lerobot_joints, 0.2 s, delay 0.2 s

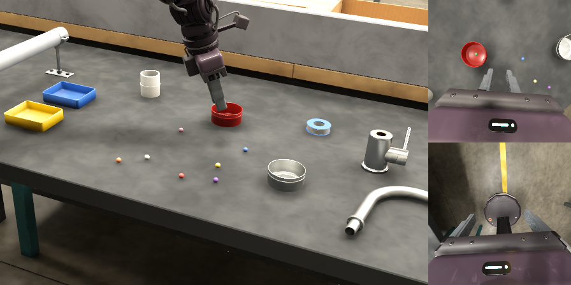R joints 152 10 -114 106 -60 55 -172, 376 11 164, 0 0 -100, 0 -100 0, 110. L joints -25 123 6 65 -65 28 122, 491 665 86, 24 19 -95, 59 -81 -1, 28. Torso joints 571. Camera 875 -341 564, -32 82 -47, 92 38 5
{"right_j1.pos": 152.2, "right_j2.pos": 10.4, "right_j3.pos": -114.1, "right_j4.pos": 106.1, "right_j5.pos": -60.0, "right_j6.pos": 55.4, "right_j7.pos": -172.4, "right_grip.pos": 100, "left_j1.pos": -25.4, "left_j2.pos": 123.2, "left_j3.pos": 6.1, "left_j4.pos": 64.8, "left_j5.pos": -64.6, "left_j6.pos": 27.7, "left_j7.pos": 122.3, "left_grip.pos": 26, "t1.pos": 570.6}

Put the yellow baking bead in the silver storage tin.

{"right_j1.pos": 152.2, "right_j2.pos": 10.5, "right_j3.pos": -114.0, "right_j4.pos": 106.2, "right_j5.pos": -60.0, "right_j6.pos": 55.4, "right_j7.pos": -172.2, "right_grip.pos": 100, "left_j1.pos": -38.0, "left_j2.pos": 133.5, "left_j3.pos": 14.2, "left_j4.pos": 62.2, "left_j5.pos": -68.7, "left_j6.pos": 38.2, "left_j7.pos": 129.6, "left_grip.pos": 26, "t1.pos": 570.6}
